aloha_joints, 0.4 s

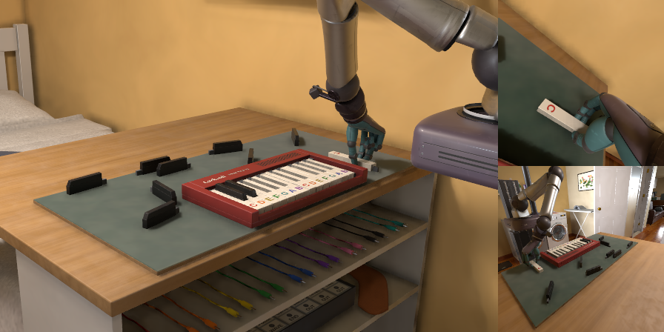R joints -34 63 -46 114 10 19 90, 438 -141 28, 0 0 -100, -4 -100 0, 18, tips 15 30 124, 24 63 126, 7 63 125, -10 40 60, -21 40 54. Torso joints 727. Base. Camera -355 1107 496, 65 -69 -32, -72 -69 3
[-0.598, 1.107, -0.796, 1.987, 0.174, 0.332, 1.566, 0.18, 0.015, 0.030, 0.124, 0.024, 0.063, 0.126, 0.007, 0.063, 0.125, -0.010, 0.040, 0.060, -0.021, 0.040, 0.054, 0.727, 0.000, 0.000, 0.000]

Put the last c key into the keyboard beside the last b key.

[-0.653, 0.965, -0.879, 2.046, 0.110, 0.372, 1.494, 0.03, 0.017, 0.044, 0.120, 0.023, 0.056, 0.123, 0.006, 0.056, 0.123, -0.010, 0.041, 0.057, -0.021, 0.040, 0.053, 0.727, 0.000, 0.000, 0.000]
